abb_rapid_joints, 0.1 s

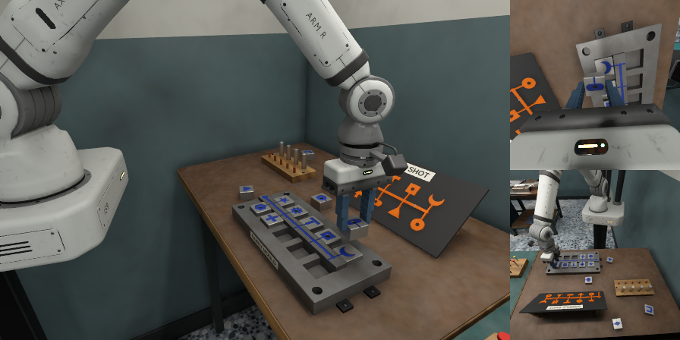R joints 15 47 95 0 38 69, 620 -150 91, 1 0 -100, -99 -11 -1, 39. Torso joints 584. Base. Camera 352 -566 400, 18 90 -40, 98 -22 -4
MoveAbsJ [15.0,46.7,95.0,-0.1,37.6,68.8], vmax, fine, tool0;
g_MoveTo 39.5;
Set_torso [584.1];
Set_base [0.0,0.0,0.0];

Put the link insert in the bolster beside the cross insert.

MoveAbsJ [14.1,44.2,100.4,0.1,35.1,48.9], vmax, fine, tool0;
g_MoveTo 0.1;
Set_base [-0.1,0.0,0.0];
